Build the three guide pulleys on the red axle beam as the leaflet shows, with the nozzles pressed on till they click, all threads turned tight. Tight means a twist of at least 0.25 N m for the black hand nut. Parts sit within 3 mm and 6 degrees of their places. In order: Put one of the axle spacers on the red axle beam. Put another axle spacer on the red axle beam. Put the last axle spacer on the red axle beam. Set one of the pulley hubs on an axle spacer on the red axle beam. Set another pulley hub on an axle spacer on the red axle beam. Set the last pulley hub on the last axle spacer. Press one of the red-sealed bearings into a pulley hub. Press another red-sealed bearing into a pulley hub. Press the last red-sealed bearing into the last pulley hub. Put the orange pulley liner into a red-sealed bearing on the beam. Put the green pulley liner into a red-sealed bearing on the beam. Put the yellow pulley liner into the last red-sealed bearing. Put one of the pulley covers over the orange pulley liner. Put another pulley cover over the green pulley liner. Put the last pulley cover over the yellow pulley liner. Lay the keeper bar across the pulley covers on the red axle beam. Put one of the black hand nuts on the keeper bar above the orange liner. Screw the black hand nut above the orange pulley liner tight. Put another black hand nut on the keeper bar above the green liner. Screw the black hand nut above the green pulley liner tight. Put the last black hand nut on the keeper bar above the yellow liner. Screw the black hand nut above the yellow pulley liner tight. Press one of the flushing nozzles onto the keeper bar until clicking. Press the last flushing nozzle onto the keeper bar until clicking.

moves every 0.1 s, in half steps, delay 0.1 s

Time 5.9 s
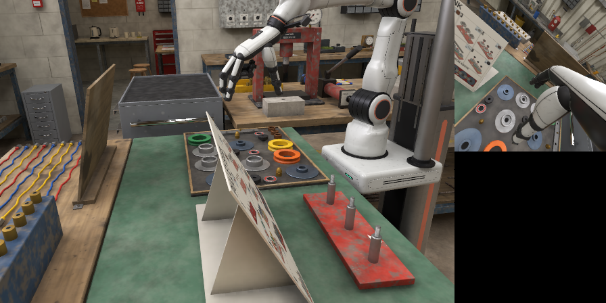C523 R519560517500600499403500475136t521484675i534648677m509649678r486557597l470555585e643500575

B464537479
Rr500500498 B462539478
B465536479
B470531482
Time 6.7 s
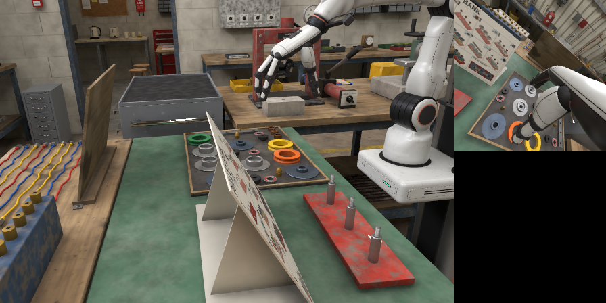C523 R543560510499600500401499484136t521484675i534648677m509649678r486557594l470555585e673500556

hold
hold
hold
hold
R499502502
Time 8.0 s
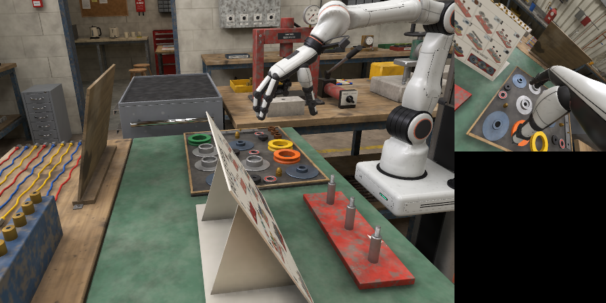C523 R543575510499600500401499484136t521484675i534648677m509649678r486557594l470555585e672512556

hold
hold
hold
hold
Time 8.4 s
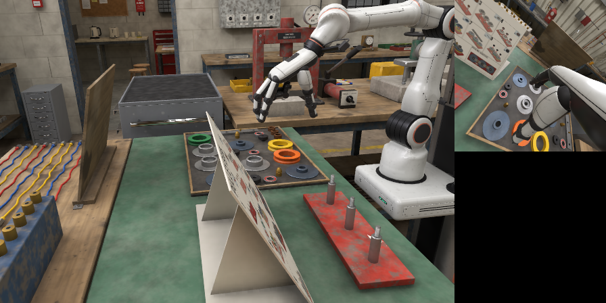C523 R543576510499600500401499484136t521484675i534648677m509649678r486557594l470555585e672516556

R500504515500504500500t500502501i500495501m500498500
R501508532501508498500t500507501i500490501m500493500
R503510542501510498500t500511501i500486501m500488500
R501512546500512500500t500512501i500488500m500488500
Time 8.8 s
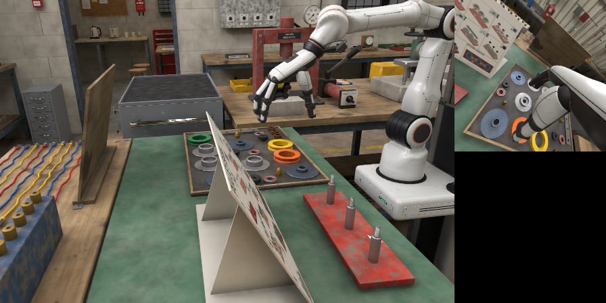C523 R543577515500600500401500488131t521489676i534640678m509644678r486557594l470555585e673516556

R501514554500512500500t500512500i500489500m500488500
R501516561502514501500t500512500i500489500m500488500
R501518563502516501500t500511500i500489500m500488500
R501516563502516501500t500512500i500489500m500488500
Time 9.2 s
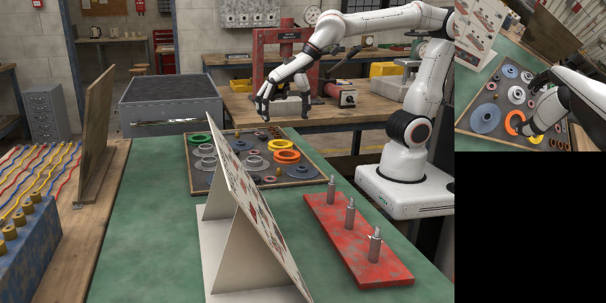C523 R543581527500600499400500498100t521505677i534624678m509628678r486557594l470555585e677517555

R500516565502514501500t500511500i500489500m500488500
R500518565502514499500t500510500i500489500m500488500
R502518565502514499500t500510500i500488500m500488500
R502518565502512501500t500510500i500488500m500488500
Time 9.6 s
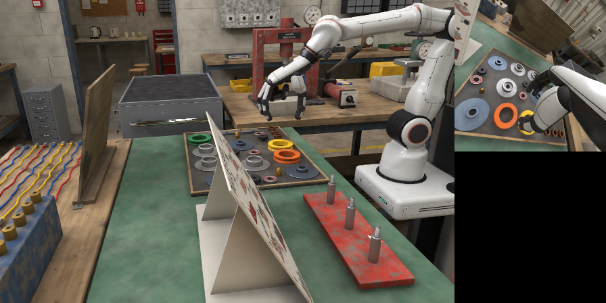C523 R543585541500600499400500509071t521518677i534610678m509613678r486557594l470555585e679517552

R504516566502510501500t500509500i500494500m500488500
R504514566502510501500t500510500i500494500m500495500
R505514564502510501500t500509500m500495500
R507516564502510501500t500505499i499493499m500496499r500501498l500501499
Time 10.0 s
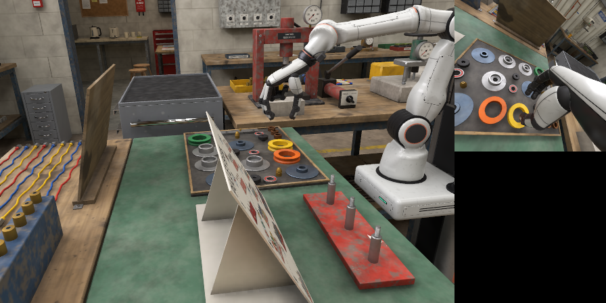C523 R544588555500600499401500517048t521531677i534600678m509601678r486557594l470555585e680518549

R509514565502508501500t500501500i500499500m500498500r500501500l500501500
R509514565502508501500t500503499i500498499m500499499
R509514563502508499500t501513498i500495499m500495499r500500497l500500498
R508516560502508499500t500501500i500501500m500499500r500499500l500499500
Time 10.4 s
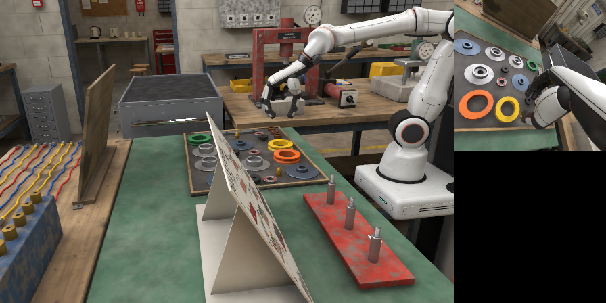C523 R546592569500600499403500523040t521535676i534596678m509597677r486558594l470556585e680518545

R508516559502508501500m500501501
R509516555502506501500r500500502
R508514546502506501500
R506516539
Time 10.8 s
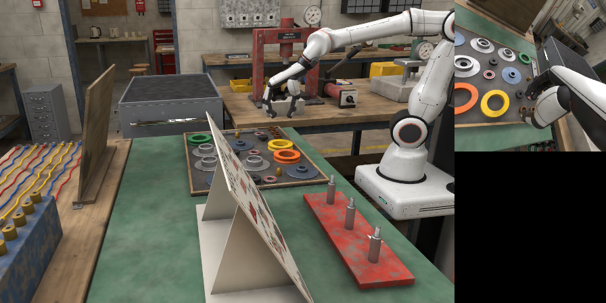C523 R548595581500600499404500528040t521536676i534597678m509597678r486557594l469555584e677517543

R503516532501504498500
R503516526
R504514522502502501500
R503514518502502501500
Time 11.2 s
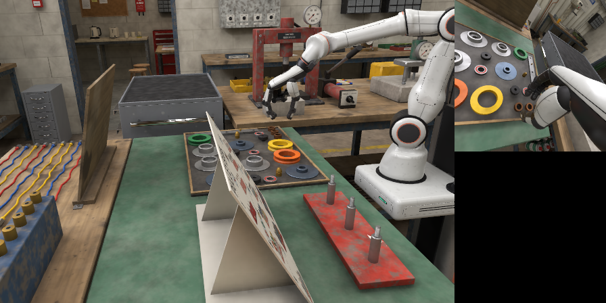C523 R549598588500600499405501530041t521535676i534597678m509597678r486557594l469555584e674516542

R503514511
R500512506500502500500
R501508504
R501506502
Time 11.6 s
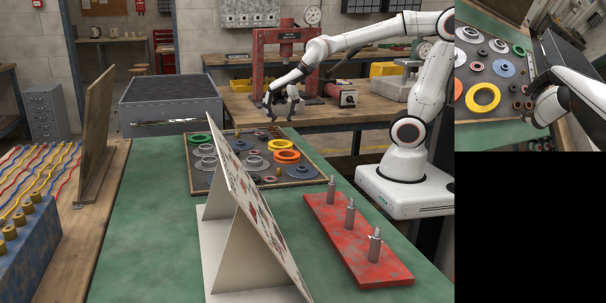C523 R549602591500600499405500531041t521535676i534597678m509597678r486557594l469555584e673516542

R502506501
R500504500
R500502500
hold
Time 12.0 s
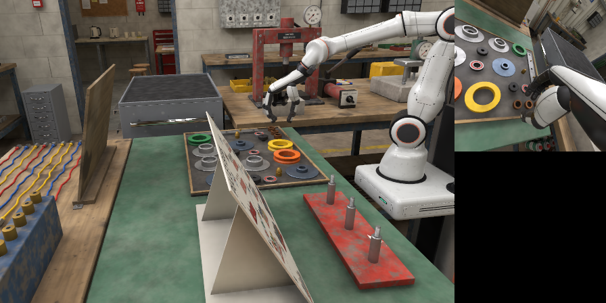C523 R549603591500600499405500532041t521535676i534597678m509597678r486557594l469555584e673516542

hold
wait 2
R501510498502502501500
R500520494502506501500
R499522489500506500500
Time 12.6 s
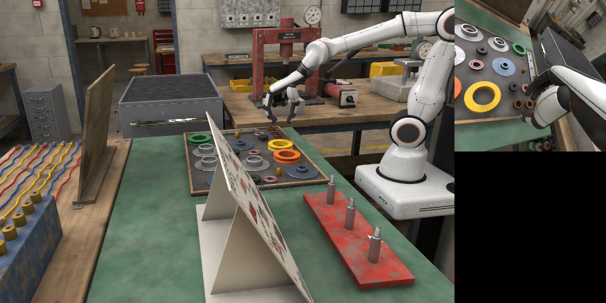C523 R549604590500600500405500533041t521535676i534597678m509597678r486557594l469555584e673516542

R500518492500504500500
R501512496500502500500
hold
hold
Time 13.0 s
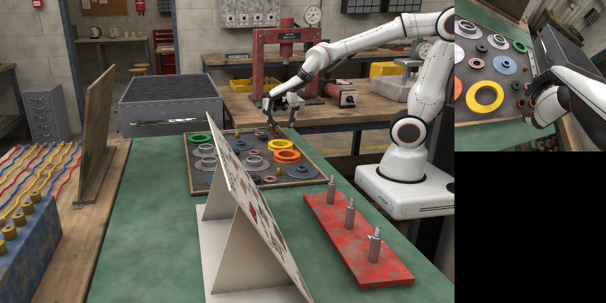C523 R549608589500600500406500535041t521535676i534597678m509597678r486557594l469555584e673516543

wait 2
R490514497t500501500
R483528495t501509499i500496500m500496499r500500498l501501499
R487538496t500503500i500498500m500498500r499500500l501500500
R496534499t500506499i500497499m500497499r500500499
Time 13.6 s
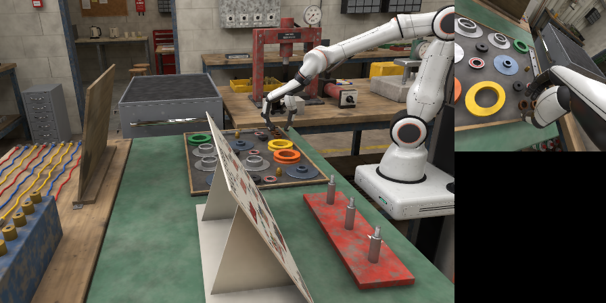C523 R546612588500600500406500535034t522540676i534595678m509595677r486557593l470555584e671516544

R501520498t501515496i499492498m500492497r500501497l500501497
R500506500t500502500i500498500m500499500r500501500l500501500
Rt500507498i500496499m500496499r500500498l500501498
Rt499490503i501504501m500504502r500500502l500500502
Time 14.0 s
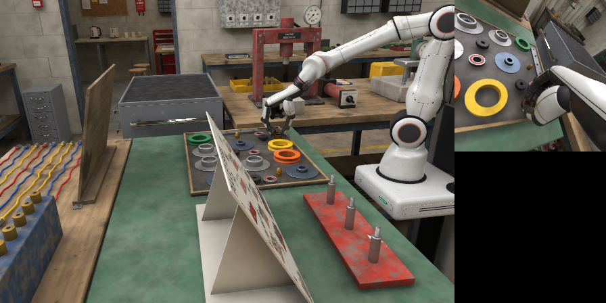C523 R546615588500600500406500535022t522548675i533590677m509591676r486558592l470556583e668515545

Rl500499502
R502502501r500500502l500499502
R500504500
R500506500l501500500
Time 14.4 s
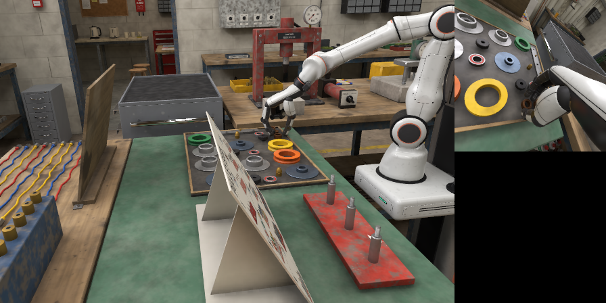C523 R546616588500600500406500535032t521540677i534593678m509594678r486557593l469555585e668515545

R500506500t500499500
R502506501
R502506501
R500506500
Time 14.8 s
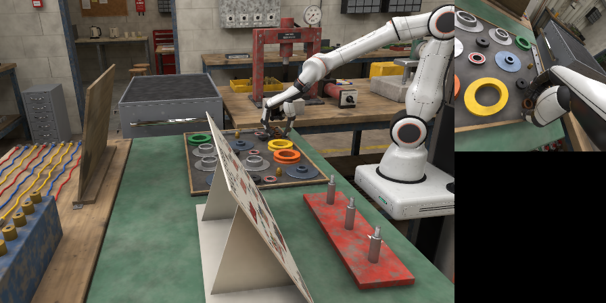C523 R546617588500600500406500535033t521539677i534593678m509594678r486557594l470555585e668515545

R500506500
R500506500
R500500500
hold
hold
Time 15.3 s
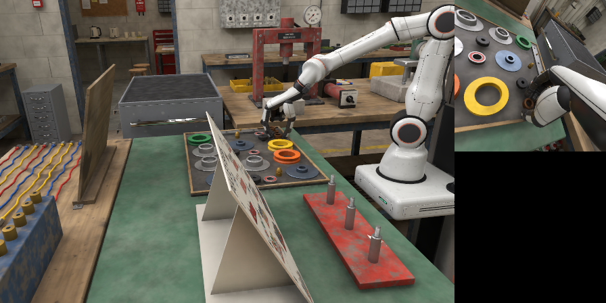C523 R546618588500600500406500535033t521539677i534593678m509594678r486557594l470555585e667515546

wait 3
R500498500
Rt500503500i500499500m500498500
Rt500505500i500496500m500496500
Rt500505500m500496500
R502498501t500505500i500496500m500495500
Rt500500499i500496501m500501500
Rt500499500
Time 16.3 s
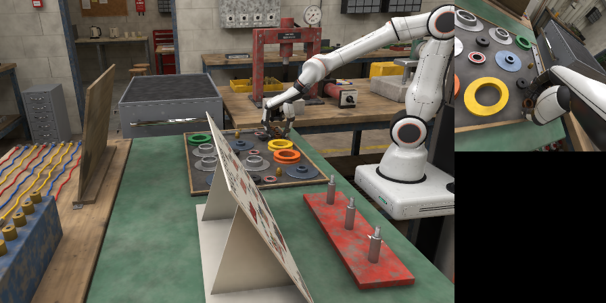C523 R546618588500600500406500535026t521543677i534589678m509591678r486557594l470555585e667515545

Ri500495500
Rt501512497i499496498m500493498r500500499l500500499
Rt502521494i498493496m500489496r500500496l500500496
Rt501515496i499496498m500492498l501501496
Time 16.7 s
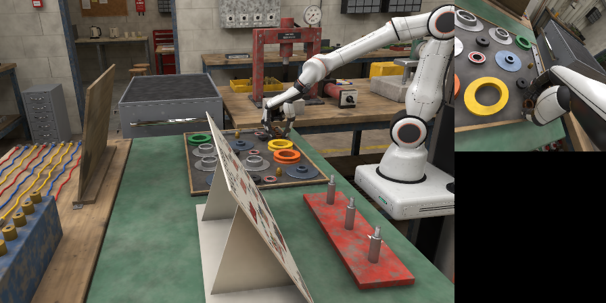C523 R546618588500600500406500535024t521543677i534585678m509591678r486557593l470555584e668515545

Rt501515496i499494498m500491497r500500496l501501496
Rt501518495i499493498m500489496r500500496l501501496
Rt501519494r500500496
Rt501520494i498492498m499488496r500501496l500501497
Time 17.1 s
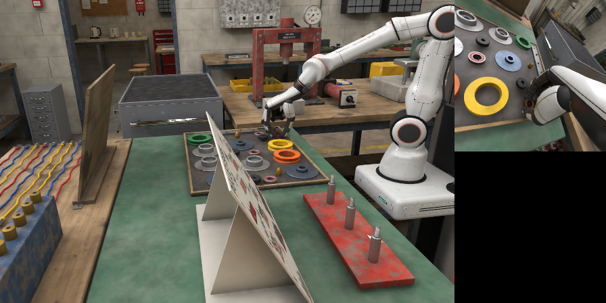C523 R546618588500600500406500535021t522546676i534585677m509591678r486557588l470557579e668515545

Rr499501496l500501497
R500496500t501521493m499487495r499501496l500501497
R500478500t501522493i499491497r499501496l500501497
R501456496l500501497
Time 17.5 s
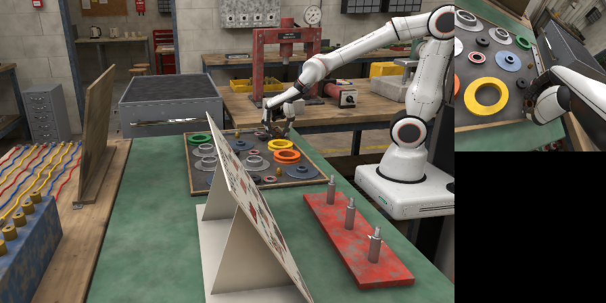C523 R546618588500600500406500535020t522546676i533585677m508590678r486558583l470558575e668515545

R502436478t501524492i499490496m500486494r500502498l500501498
R505432452t501525491i498490496m500485493
R509442424500498500500t501527491m500484493r500502499
R513462402
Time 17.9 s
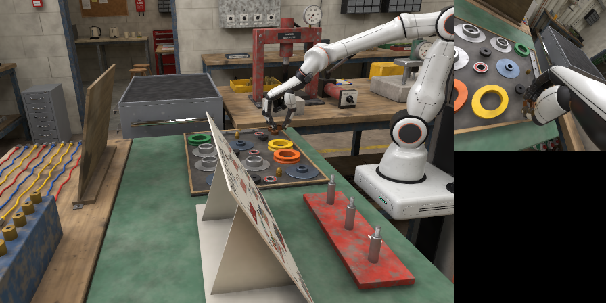C523 R547606583500600500406500535020t522546676i534584677m509590678r486560580l469559572e674516544

R514478394501496498500
R513482389
R513486387498496499500
R515488388496494499500
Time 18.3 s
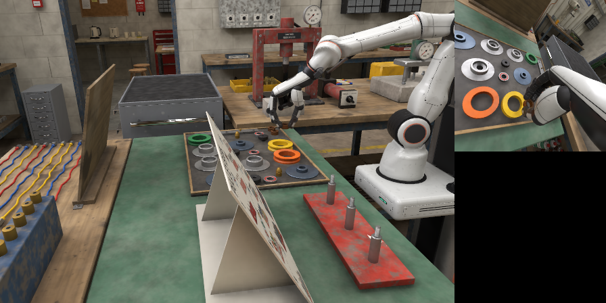C523 R549599561499600502406499534020t522546676i534584677m509590678r486561580l469559572e684519549

R515488388496492499500
R513486387
R513488387499492498500
R513488387497490497500
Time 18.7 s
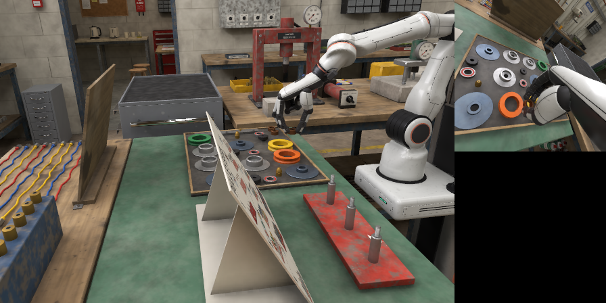C523 R552596536499600501405498530020t522546676i534584677m509590678r486561580l469559572e685519558

R515488388497490497500
R515488388496492499500
R515490390496490499500
R515490388497488497500
